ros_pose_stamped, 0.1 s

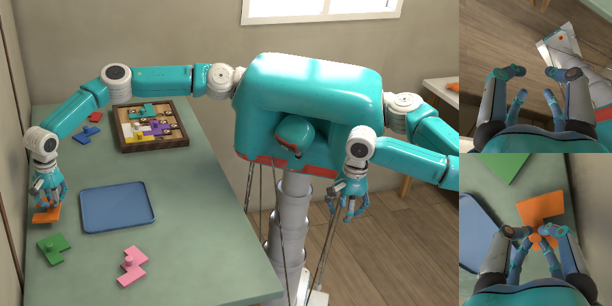R 427 -664 59, -1 0 -100, -57 -82 1, 16, tips 0 -14 122, 15 0 122, 0 15 122, -15 0 122. L 317 161 176, 1 0 -100, 22 -98 0, 45, tips 0 29 123, 29 0 123, 0 -29 123, -29 0 123. Base. Camera 1357 90 993, -81 -20 -55, -28 96 6
right_pose: {position: {x: 0.4270, y: -0.6637, z: 0.0592}, orientation: {x: 0.954, y: -0.298, z: -0.004, w: 0.002}}
right_gripper: {position: 0.0159}
right_thumb: {thumb_x: 0.0000, thumb_y: -0.0145, thumb_z: 0.1221}
right_index: {index_x: 0.0148, index_y: 0.0000, index_z: 0.1222}
right_middle: {middle_x: 0.0000, middle_y: 0.0148, middle_z: 0.1218}
right_ring: {ring_x: -0.0146, ring_y: 0.0000, ring_z: 0.1222}
left_pose: {position: {x: 0.3167, y: 0.1609, z: 0.1763}, orientation: {x: -0.994, y: -0.110, z: -0.004, w: 0.002}}
left_gripper: {position: 0.0445}
left_thumb: {thumb_x: 0.0000, thumb_y: 0.0289, thumb_z: 0.1229}
left_index: {index_x: 0.0287, index_y: 0.0000, index_z: 0.1232}
left_middle: {middle_x: 0.0000, middle_y: -0.0290, middle_z: 0.1228}
left_ring: {ring_x: -0.0288, ring_y: 0.0000, ring_z: 0.1230}
base: {forward: 0.0000, left: 0.0000, turn_left: 0.000}

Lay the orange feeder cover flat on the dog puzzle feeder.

right_pose: {position: {x: 0.4279, y: -0.6638, z: 0.0945}, orientation: {x: 0.975, y: -0.220, z: -0.003, w: 0.000}}
right_gripper: {position: 0.0006}
right_thumb: {thumb_x: 0.0000, thumb_y: -0.0001, thumb_z: 0.1146}
right_index: {index_x: -0.0057, index_y: 0.0000, index_z: 0.1098}
right_middle: {middle_x: 0.0000, middle_y: -0.0052, middle_z: 0.1098}
right_ring: {ring_x: 0.0069, ring_y: 0.0000, ring_z: 0.1092}
left_pose: {position: {x: 0.3167, y: 0.1610, z: 0.1763}, orientation: {x: -0.994, y: -0.110, z: -0.004, w: 0.002}}
left_gripper: {position: 0.0444}
left_thumb: {thumb_x: 0.0000, thumb_y: 0.0281, thumb_z: 0.1230}
left_index: {index_x: 0.0281, index_y: 0.0000, index_z: 0.1231}
left_middle: {middle_x: 0.0000, middle_y: -0.0294, middle_z: 0.1229}
left_ring: {ring_x: -0.0285, ring_y: 0.0000, ring_z: 0.1229}
